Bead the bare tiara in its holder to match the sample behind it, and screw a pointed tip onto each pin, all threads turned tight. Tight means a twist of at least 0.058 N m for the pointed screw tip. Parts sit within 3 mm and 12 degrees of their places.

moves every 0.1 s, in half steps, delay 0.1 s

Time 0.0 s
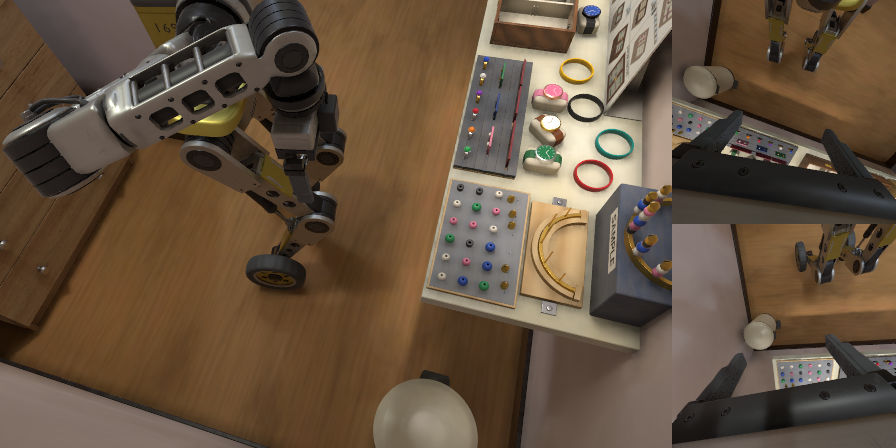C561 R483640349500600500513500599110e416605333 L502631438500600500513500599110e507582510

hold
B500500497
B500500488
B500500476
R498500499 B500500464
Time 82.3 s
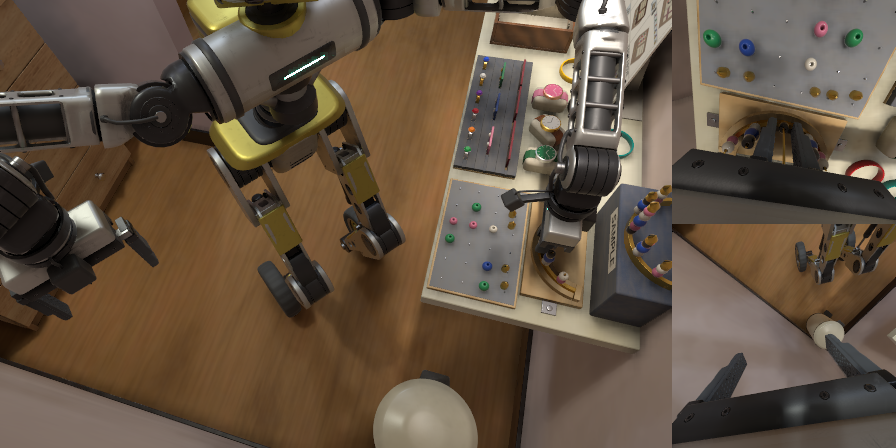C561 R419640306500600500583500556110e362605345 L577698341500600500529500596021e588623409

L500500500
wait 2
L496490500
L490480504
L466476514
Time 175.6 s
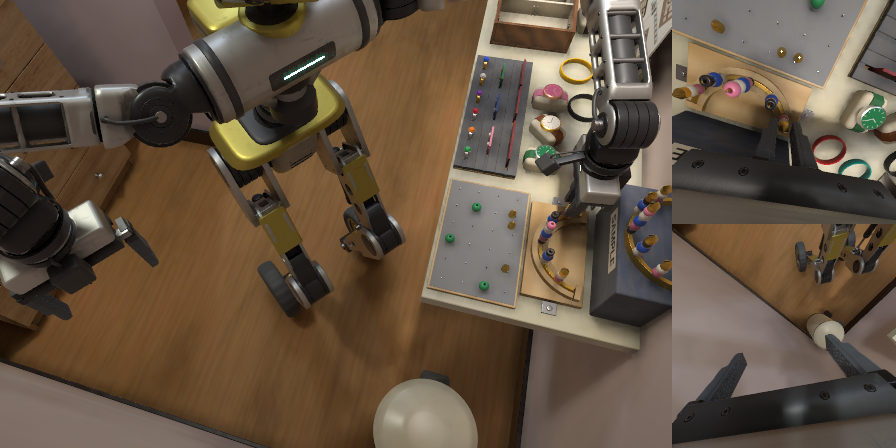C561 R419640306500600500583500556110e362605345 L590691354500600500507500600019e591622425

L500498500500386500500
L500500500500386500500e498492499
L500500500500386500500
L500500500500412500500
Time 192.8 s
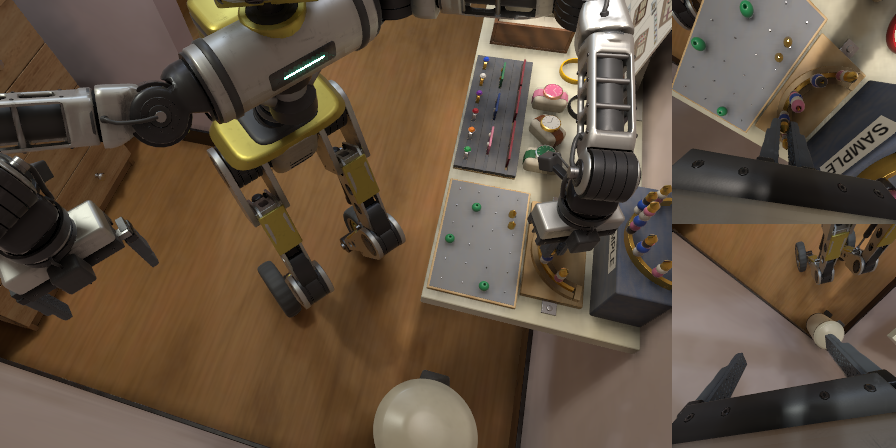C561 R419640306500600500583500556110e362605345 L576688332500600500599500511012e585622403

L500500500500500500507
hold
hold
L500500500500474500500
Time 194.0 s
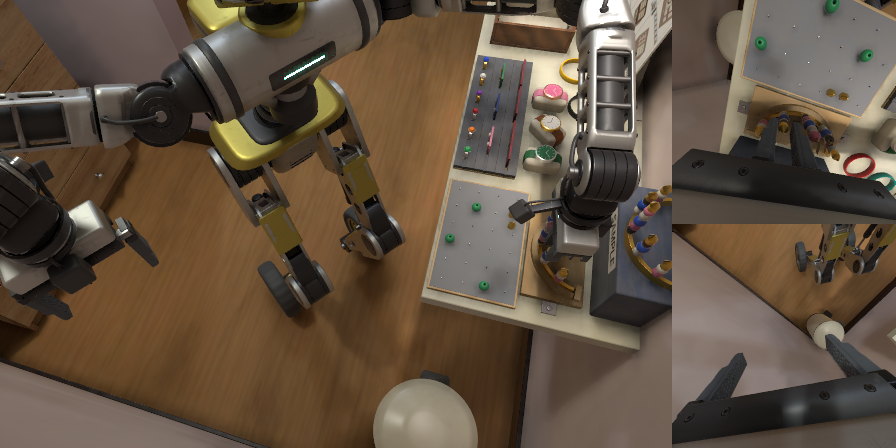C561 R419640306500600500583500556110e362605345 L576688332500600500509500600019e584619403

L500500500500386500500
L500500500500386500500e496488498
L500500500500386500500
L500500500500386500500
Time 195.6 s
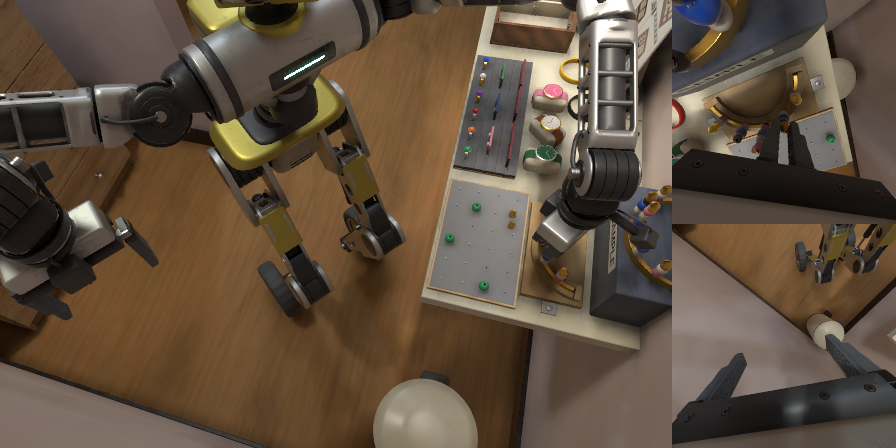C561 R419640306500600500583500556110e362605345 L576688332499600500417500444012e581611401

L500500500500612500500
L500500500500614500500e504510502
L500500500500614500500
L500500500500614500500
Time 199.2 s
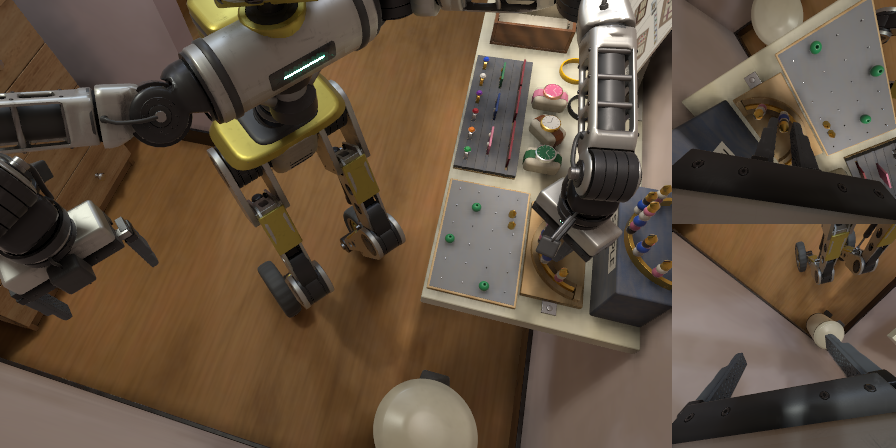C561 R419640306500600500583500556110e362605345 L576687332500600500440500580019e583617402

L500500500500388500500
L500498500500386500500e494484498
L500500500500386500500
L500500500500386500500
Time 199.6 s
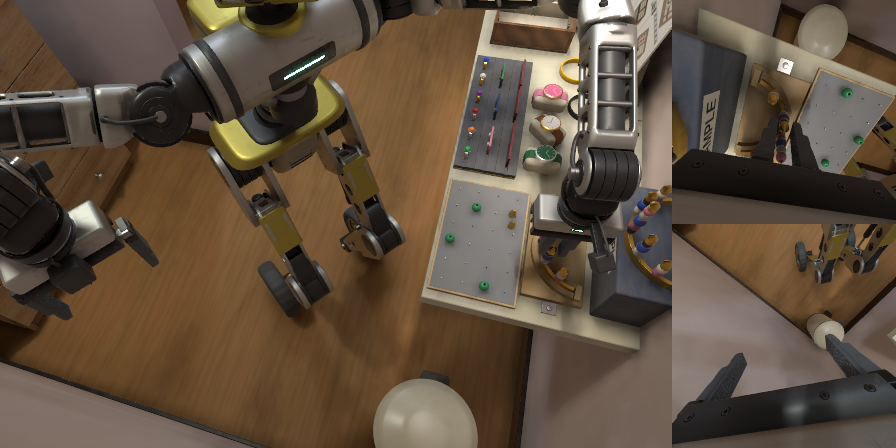C561 R419640306500600500583500556110e362605345 L576688332500600500400500499019e582614402

L500500500500386500500
L500500500500394500490e492482494
L500500500500432500500
L500498500500472500500
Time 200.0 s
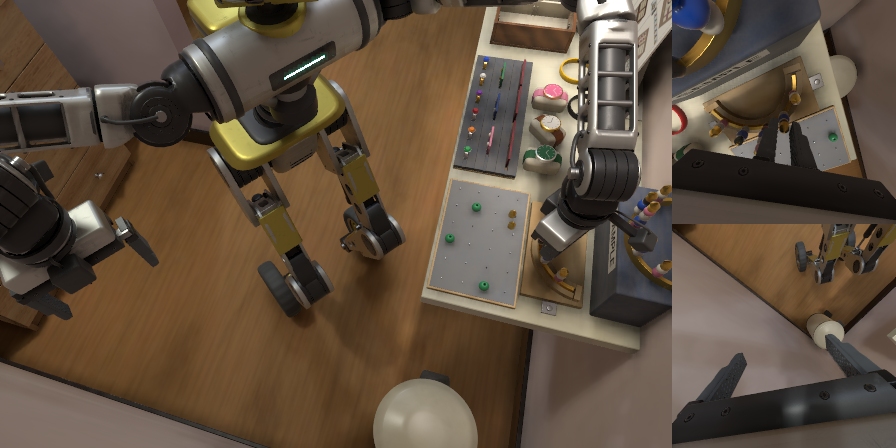C561 R419640306500600500583500556110e362606345 L576688332500600500423500437012e582612401

L500500500500496500496
L500500500500510500500
L500500500500548500496
L500500500500588500500
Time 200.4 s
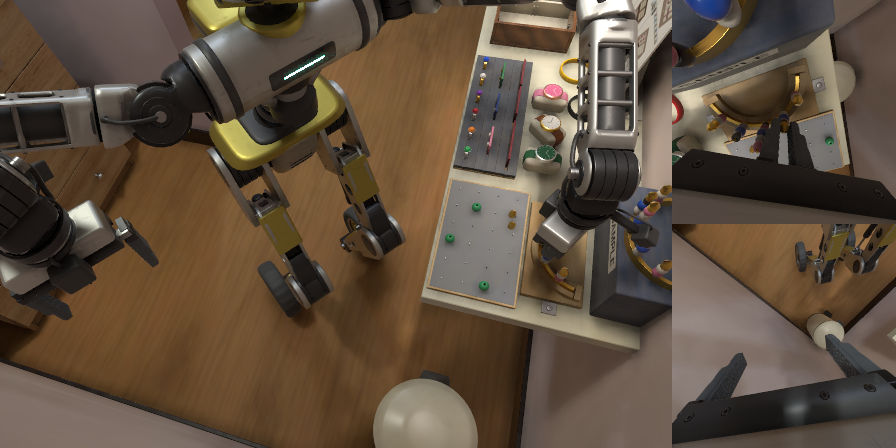C561 R419640306500600500583500556110e362606345 L576688332500600500422500438012e581611401

L500498500500610500500
L500498500500614500500
L500500500500614500500
L500500500500614500500e504510502
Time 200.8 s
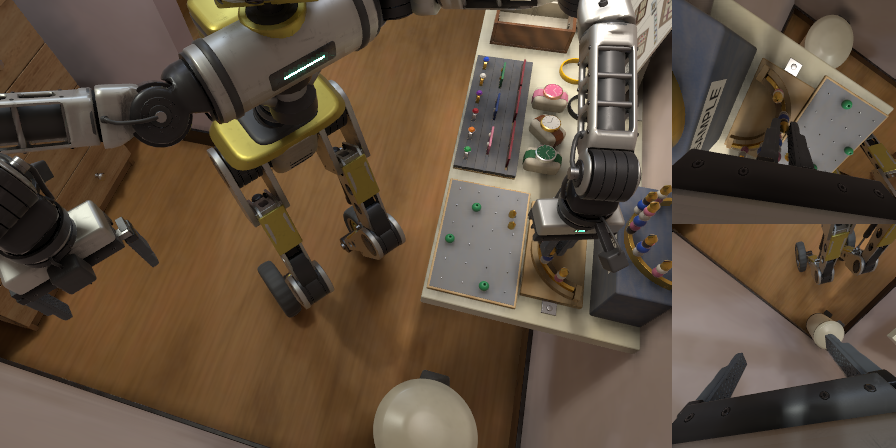C561 R419640306500600500583500556110e362606345 L576688332500600500401500512012e583615402

L500500500500614500500
L500500500500614500500
L500500500500614500500
L500500500500614500500e502506501
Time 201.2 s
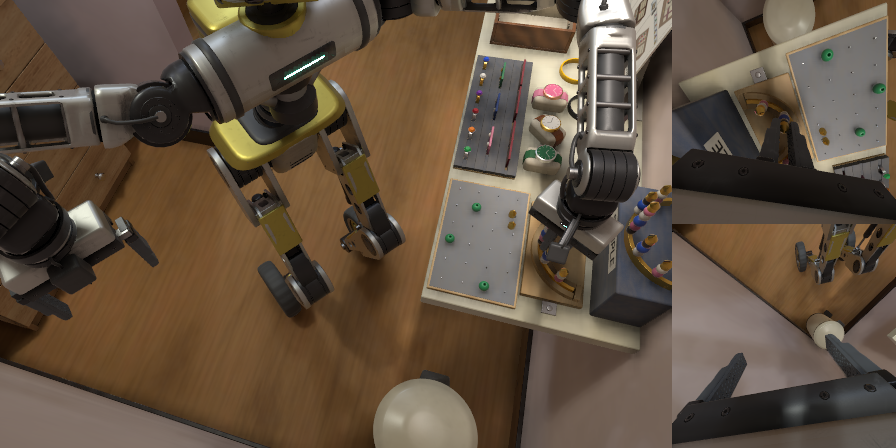C561 R419640306500600500583500556110e362605345 L576688332500600500451500587012e584618402

L500498500500614500500
L500498500502614501500
L499500502502614501500
L500500500500614500500
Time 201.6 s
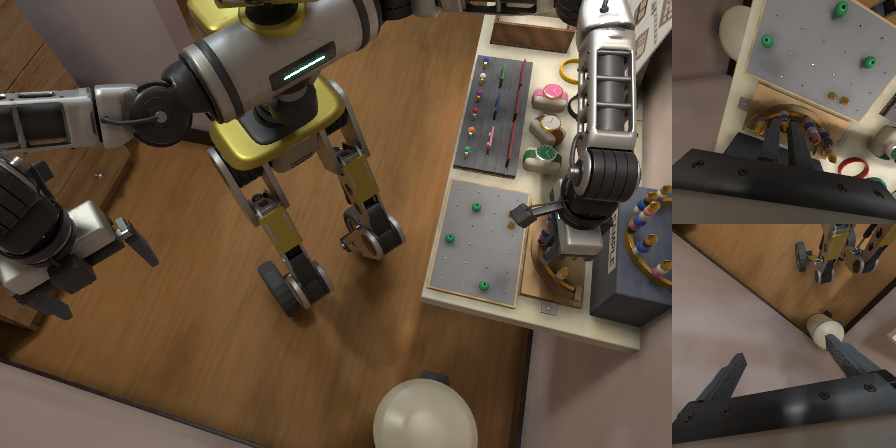C561 R419640305500600500583500556110e362606345 L576688332500600500532500595012e584620403

L500500500500614500500e501504498
L500500500500614500500
L500500500500614500500
L499500502500606500500
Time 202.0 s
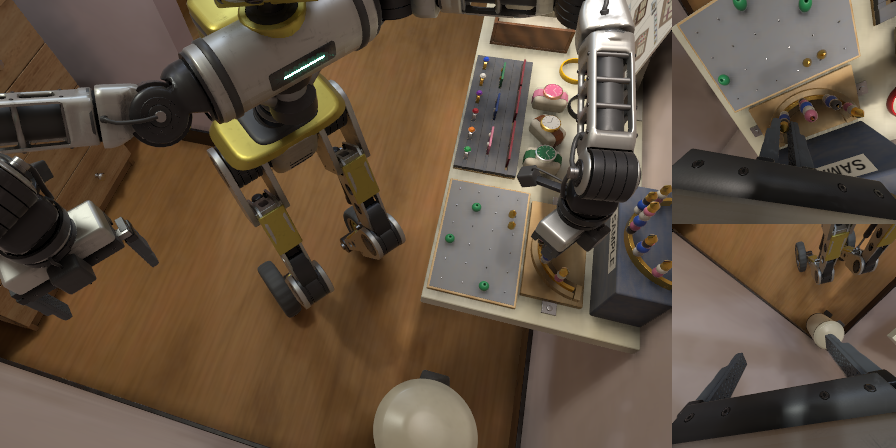C561 R419640305500600500583500556110e362605345 L576688332500600500587500549012e585621403

L500500500500566500500
L500500500500524500500
hold
hold
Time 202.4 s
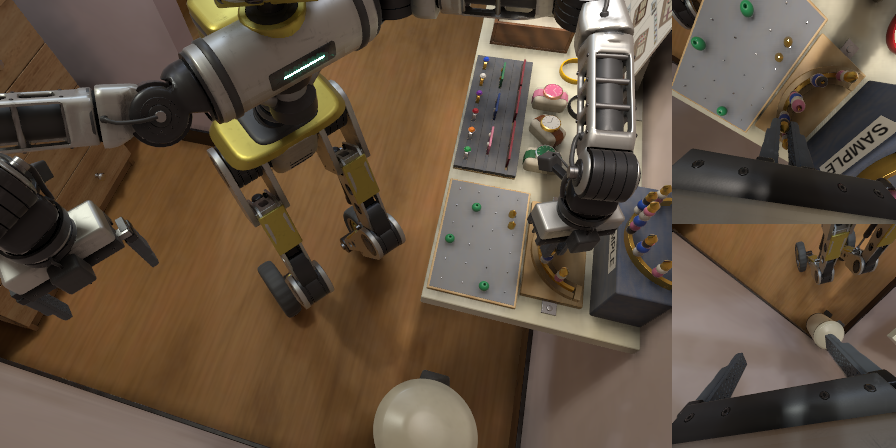C561 R419640306500600500583500556110e362605345 L576688332500600500599500511012e585622403

L500500500500500500510
L500500500500500500507
L500500500500492500500
L500500500500454500500
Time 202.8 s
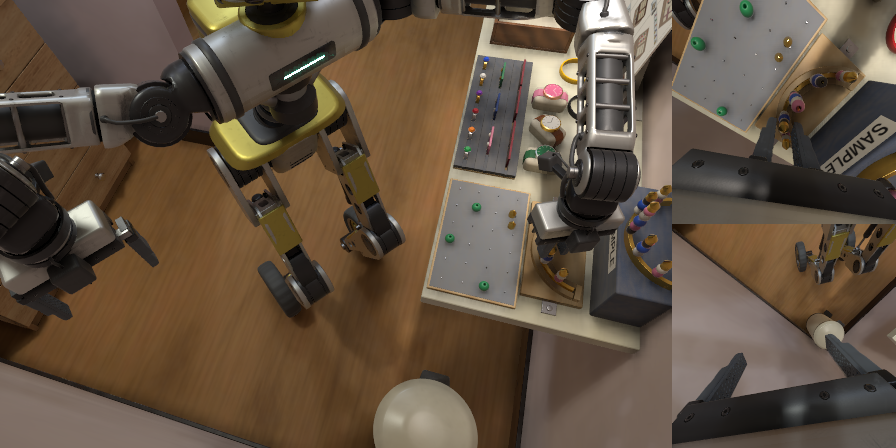C561 R419640306500600500583500556110e362605345 L576688332500600500599500512019e585622403

L500500500500412500500e497490497
L500500500500390500500
L500498500500386500500
L500500500499386502500e497486501
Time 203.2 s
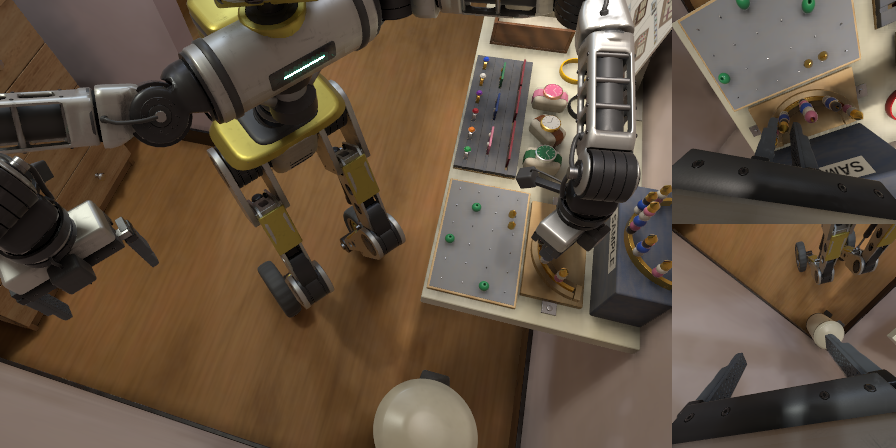C561 R419640306500600500583500556110e362605345 L576688332500600500573500568019e585621403

L500500500500386500500
L500500500500386500500
L500500500500386500500
L500500500500386500500
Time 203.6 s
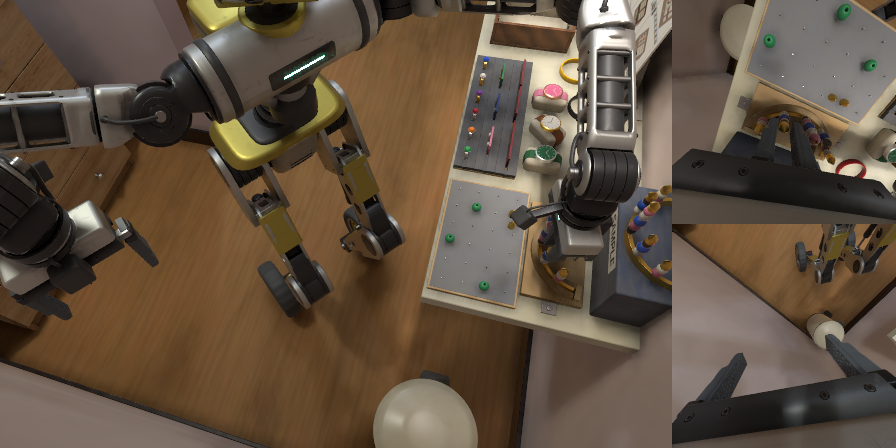C561 R419640305500600500583500556110e362605345 L576688332500600500498500600019e584619402

L500500500500386500500
L500500500500386500500e496488498
L500498500500388500500
L500498500500388500500
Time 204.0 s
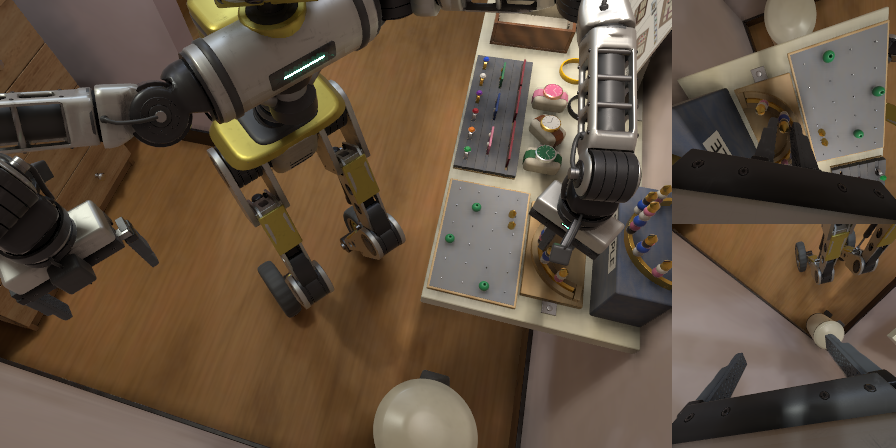C561 R419640306500600500583500556110e362605345 L576688332500600500424500566019e583617402

L500500500500386500500e494486498
L500500500500386500500
L498500499500386500500
L500500500500386500500
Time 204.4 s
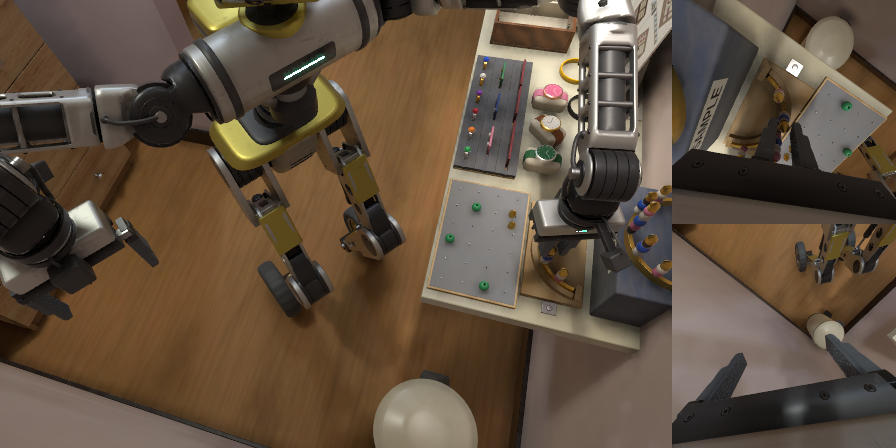C561 R419640306500600500583500556110e362606345 L576688332500600500401500488019e582614402

L500500500500394500481e493484495
L500500500500432500500
L500500500500472500500
hold
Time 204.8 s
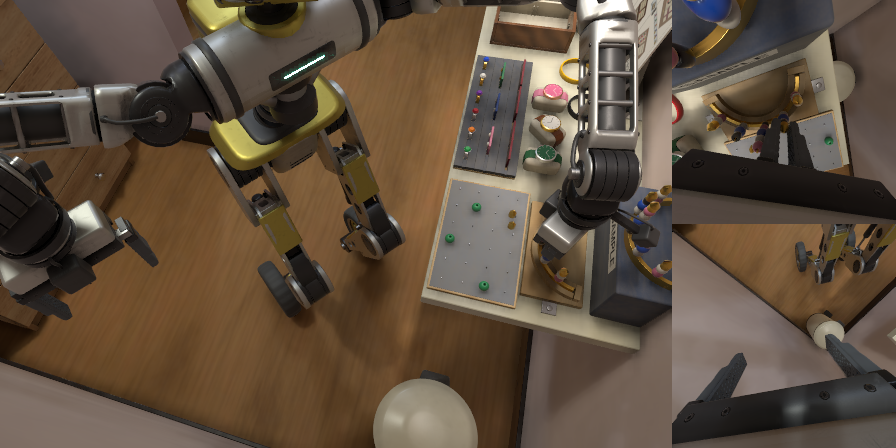C561 R419640305500600500583500556110e362605345 L576688332500600500426500433012e581612401

L500500500500510500500
L500500500500550500500
L500500500500590500500
L500500500500608500500
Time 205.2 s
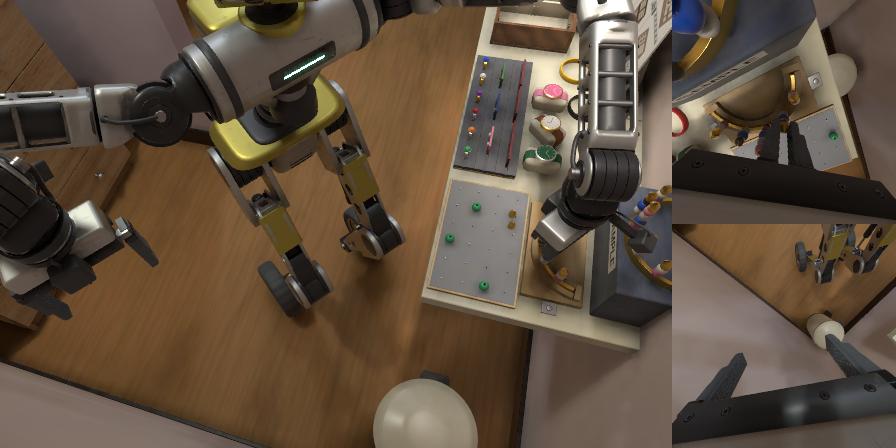C561 R419640306500600500583500556110e362605345 L576688332500600500412500452011e582612401

L500500500500612500500
L500500500500614500500e503508503
L500500500500614500500
L500500500500614500500
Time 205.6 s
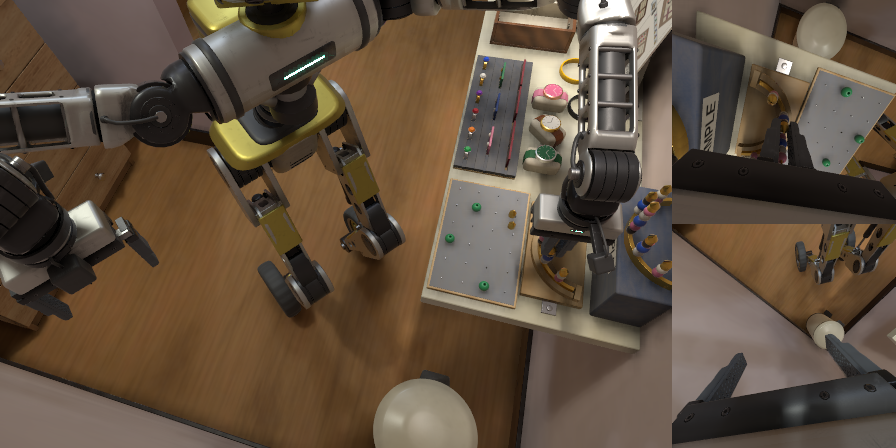C561 R419640306500600500583500556110e362606345 L576688332500600500405500532011e583615402

L500500500500614500500
L500500500500614500500
L500500500500614500500e503506503
L500500500499614502500
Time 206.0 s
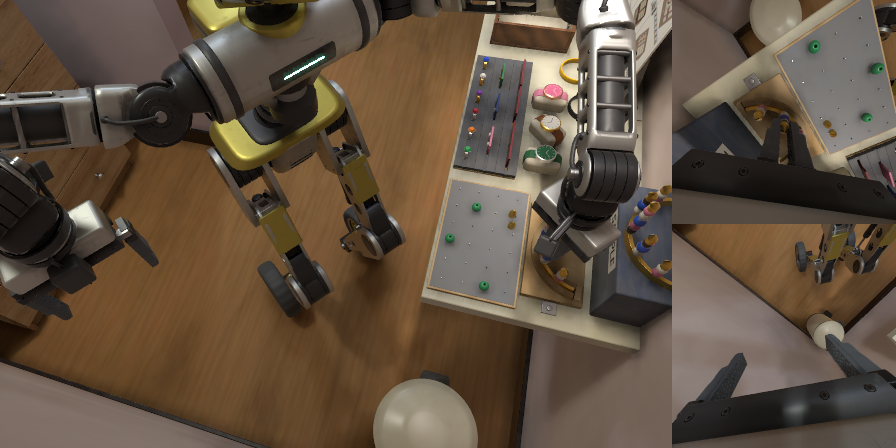C561 R419640306500600500583500556110e362606345 L576688332500600500460500592011e584618402

L500500500500614500500
L500500500500614500500
L500500500500614500500e502504505
L500500500500614500500
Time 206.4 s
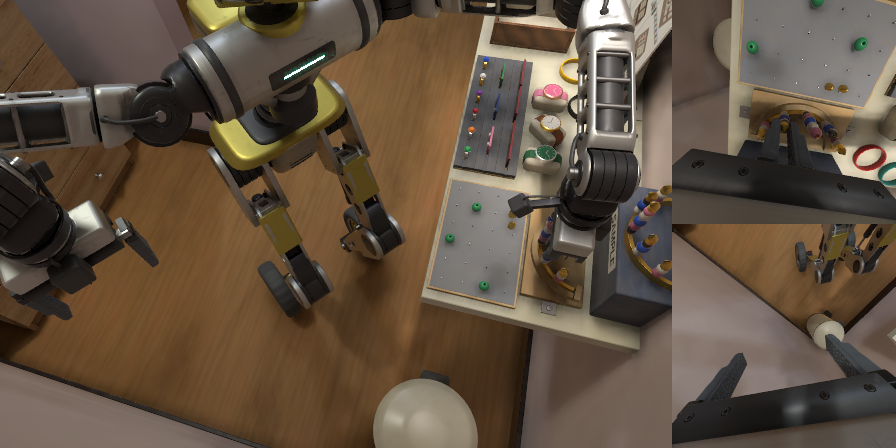C561 R419640306500600500583500556110e362605345 L576688332500600500541500591011e584620403

L500500500500614500500
L500500500500614500500
L500500500500606500500
L500500500500568500500
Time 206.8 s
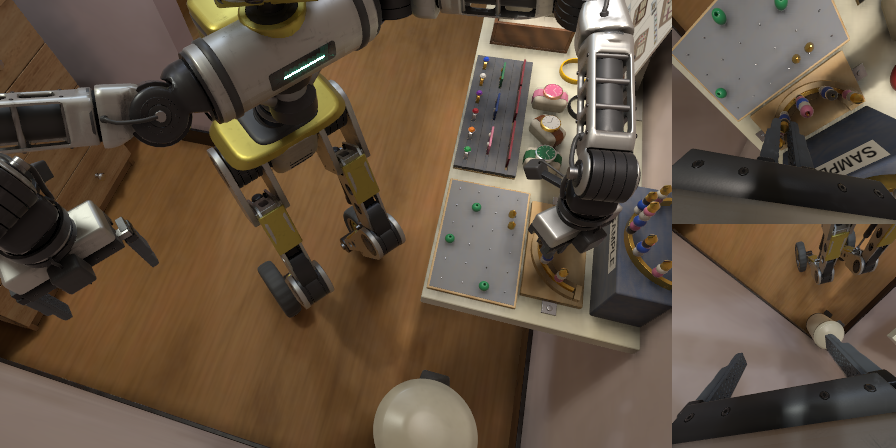C561 R419640306500600500583500556110e362605345 L576688332500600500595500531011e585622403

hold
hold
hold
L500500500500500500510
L500500500500500500508
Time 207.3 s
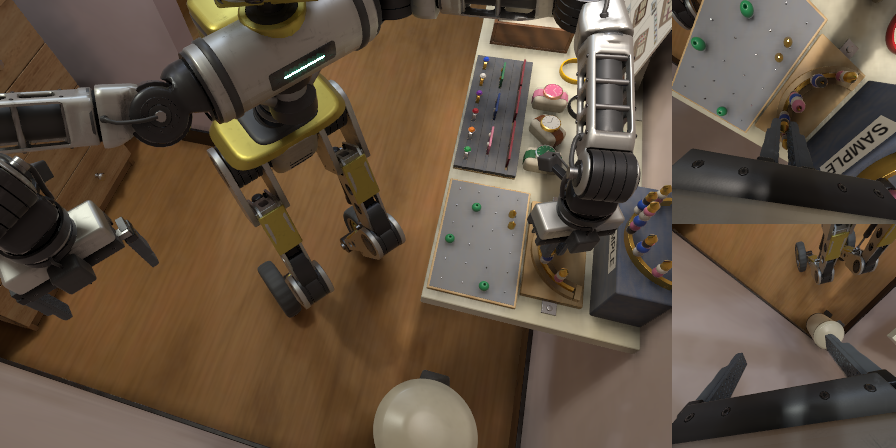C561 R419640306500600500583500556110e362605345 L576688332500600500599500511011e585623403

hold
hold
L500500500500476500500e498492499
L500500500500430500500
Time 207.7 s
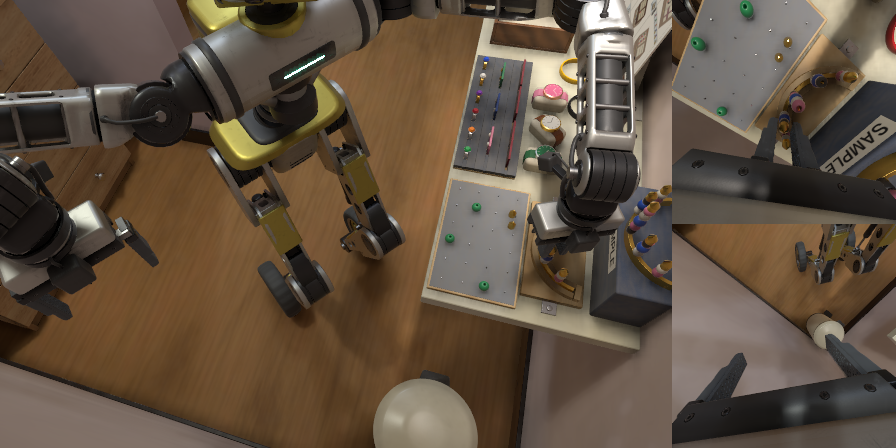C561 R419640306500600500583500556110e362605345 L576688332500600500599500511019e585623403

L500498500500398500500
L500500500500388500500
L500500500500386500500e497488501
L500500500500386500500
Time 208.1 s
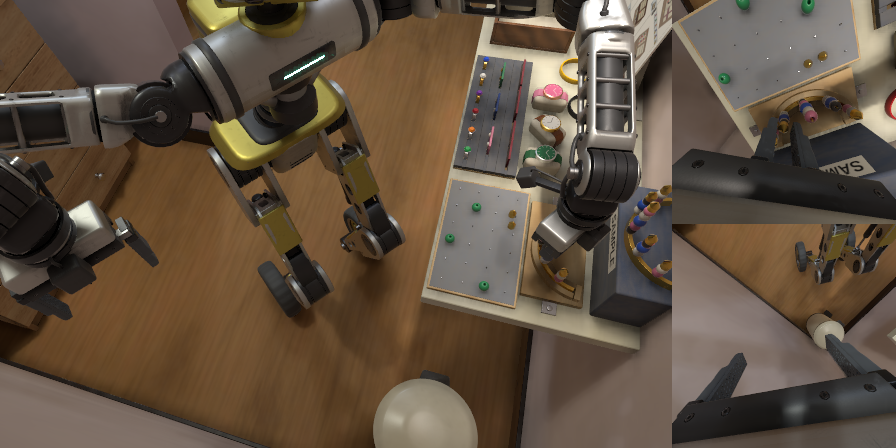C561 R419640306500600500583500556110e362605345 L576688332500600500573500568019e585621403

L500498500500386500500
L500500500500386500500
L500500500500386500500e497488501
L500500500500386500500
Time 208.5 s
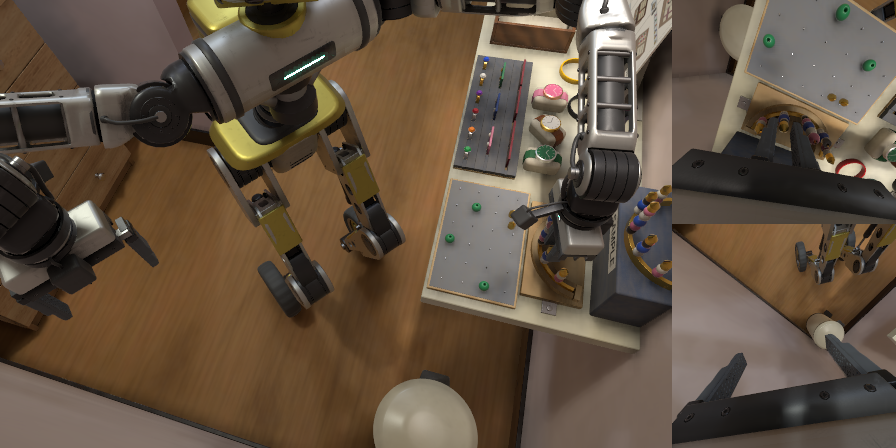C561 R419640306500600500583500556110e362606345 L576688332500600500498500600019e584619402

L500500500498386499500
L500500500500386500500
L500500500500386500500e494484498
L500500500500386500500
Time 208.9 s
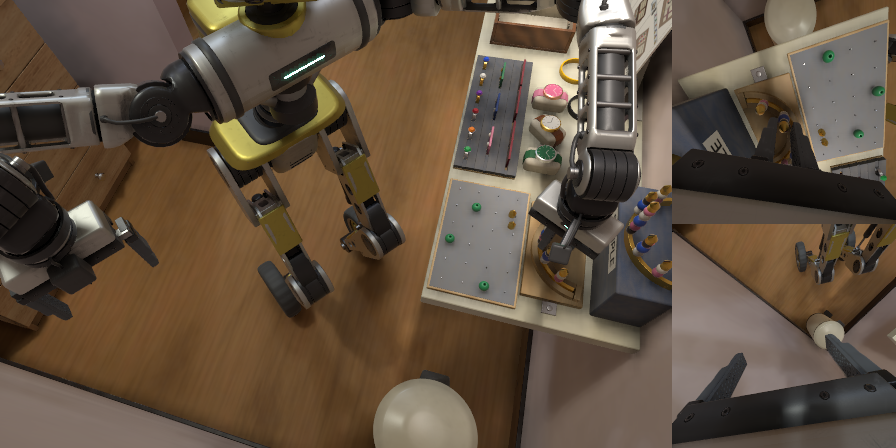C561 R419640306500600500583500556110e362605345 L576688332500600500425500566019e584617402

L500500500500412500500
L500500500500456500500
L500500500
hold
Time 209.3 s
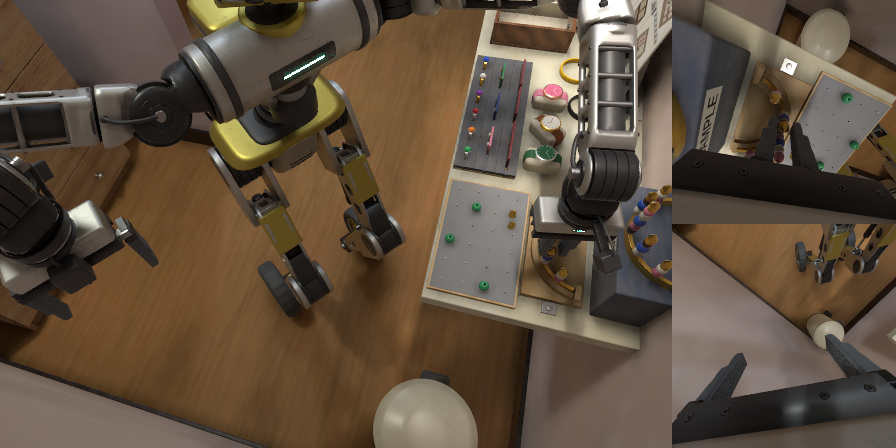C561 R419640306500600500583500556110e362605345 L576688332500600500401500510019e583615402

L500500500500500500481
hold
hold
hold
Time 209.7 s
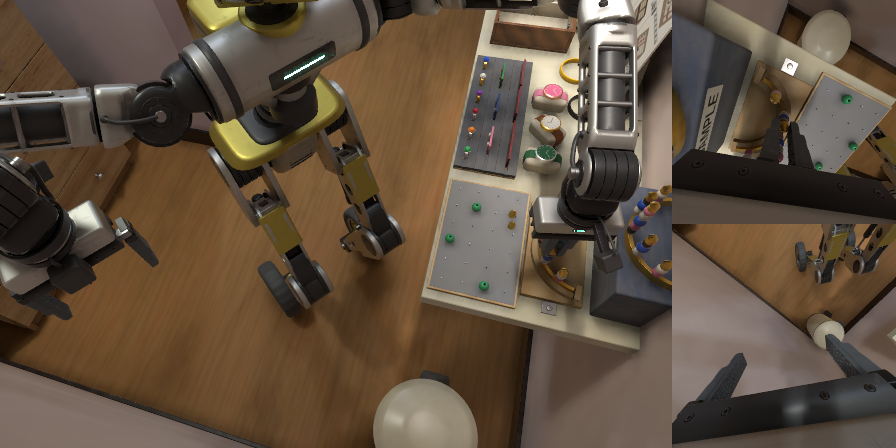C561 R419640306500600500583500556110e362605345 L576688332500600500400500510012e583615402

L500500500500526500500
L500500500500570500500
L500500500500602500500
L500500500500612500500e503508503
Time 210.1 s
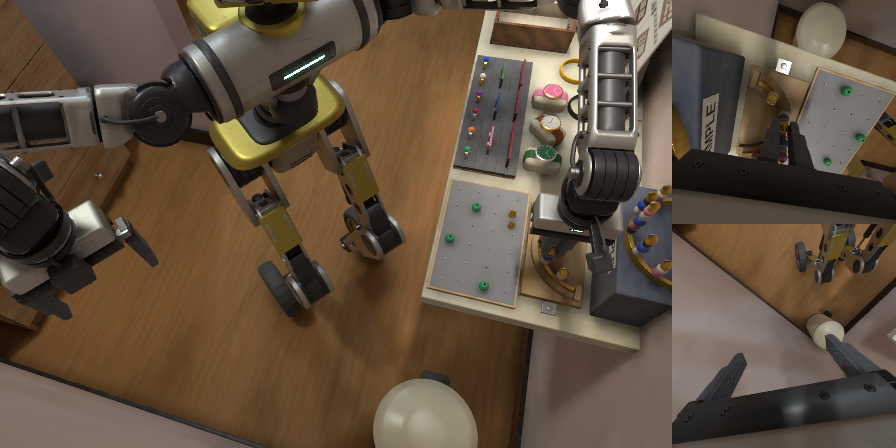C561 R419640306500600500583500556110e362605345 L576688332500600500409500541012e583617402

L500500500500614500500
L500500500500616500500
L500500500500616500500
L500500500500614500500e502506501
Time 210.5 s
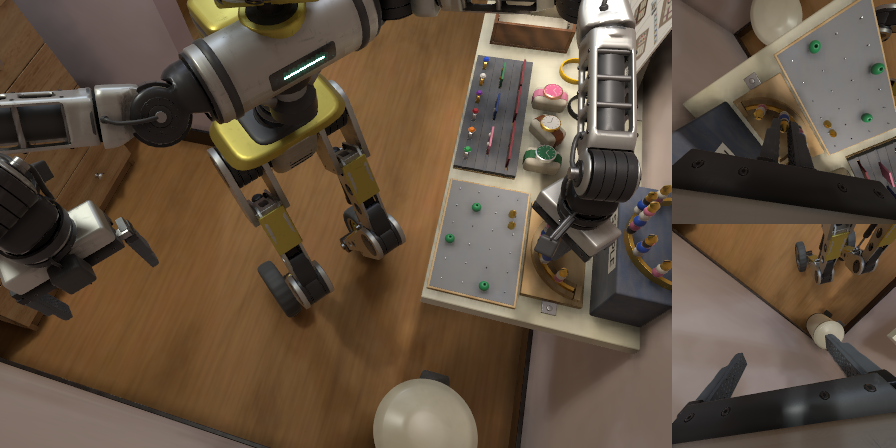C561 R419640306500600500583500556110e362606345 L576688332500600500470500595012e584619402

L500500500500614500500
L499500502500616500500
L499500502500616500500
L499500502502614501500
